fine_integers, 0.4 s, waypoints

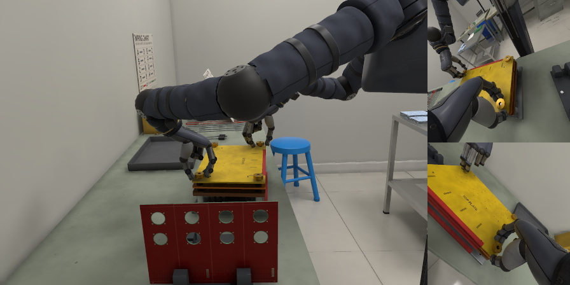R 441 -26 109, 1 -1 -100, 83 55 0, 32, tips 14 23 125, 23 69 125, 6 70 125, -10 42 60, -22 40 54. L 485 287 109, -1 1 -100, 59 80 0, 26, tips 16 -27 124, 23 -67 125, 6 -67 124, -10 -42 56, -22 -42 51. Base. Camera 16 994 448, 49 -82 -29, -87 -49 -5
44145,-2637,10853,14817,27599,-50,3169,1386,2291,12454,2327,6945,12522,629,6975,12515,-990,4175,5955,-2151,4006,5371,48460,28692,10915,-9799,-29746,-65,2561,1638,-2655,12381,2337,-6710,12496,612,-6722,12390,-987,-4179,5609,-2196,-4193,5069,0,0,0

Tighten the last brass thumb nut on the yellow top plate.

44150,-2624,10894,2748,31232,-20,3188,1416,2337,12453,2324,7010,12520,628,6926,12520,-992,4046,6471,-2072,3803,5773,48396,28596,11026,2611,-31266,-9,2938,1633,-2563,12382,2339,-6864,12496,612,-6878,12445,-984,-4064,6163,-2159,-4028,5512,-5,1,-3
